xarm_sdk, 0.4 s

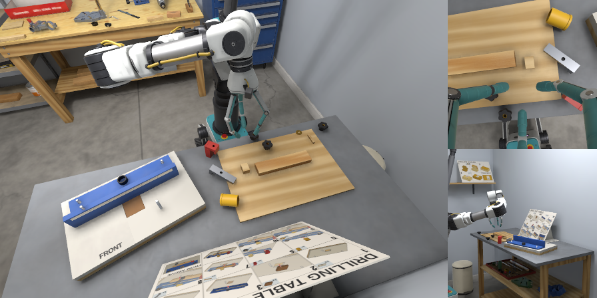R 550 -141 143, 22 3 -97, -66 -73 -17, 49, tips 0 -31 200, 27 16 200, -26 15 200. Base. Camera 963 -365 654, -57 20 -79, 36 93 -2
arm.set_servo_cartesian([550.0, -141.2, 142.8, -170.0, -8.4, -43.3])
arm.set_gripper_position(239)
arm.move_thumb(0.0, -30.9, 199.7)
arm.move_index(27.3, 15.9, 199.7)
arm.move_middle(-26.4, 15.1, 199.8)
base.move(0.0, 0.0, 0.0)

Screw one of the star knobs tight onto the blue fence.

arm.set_servo_cartesian([552.2, -73.8, 102.0, -178.1, -3.6, -13.3])
arm.set_gripper_position(241)
arm.move_thumb(0.0, -31.1, 199.7)
arm.move_index(27.6, 16.2, 199.8)
arm.move_middle(-26.7, 15.2, 199.8)
